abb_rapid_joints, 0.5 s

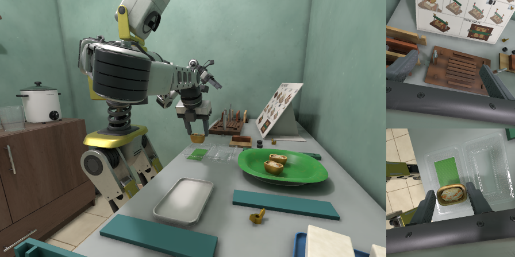R joints 74 47 -88 134 -106 65 4, 304 -52 99, 5 42 -90, 99 -11 0, 55. L joints -24 45 72 124 -101 92 -10, 314 501 248, 76 -4 -65, -4 -100 1, 110. Torso joints 394. Base. Camera 454 -725 275, -24 94 -23, 97 24 -1
T_ROB_R: MoveAbsJ [74.4,47.1,-88.1,134.3,-105.8,65.4,3.6], vmax, fine, tool0;
T_ROB_R: g_MoveTo 54.8;
T_ROB_L: MoveAbsJ [-24.0,45.3,72.1,124.5,-100.6,92.1,-9.6], vmax, fine, tool0;
T_ROB_L: g_MoveTo 110.0;
Set_torso [394.3];
Set_base [0.0,0.0,0.0];

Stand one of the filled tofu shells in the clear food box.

T_ROB_R: MoveAbsJ [73.5,48.0,-88.8,134.9,-106.2,64.8,1.4], vmax, fine, tool0;
T_ROB_R: g_MoveTo 54.5;
T_ROB_L: MoveAbsJ [-24.0,45.3,72.1,124.5,-100.6,92.1,-9.5], vmax, fine, tool0;
Set_base [-0.1,0.0,0.0];
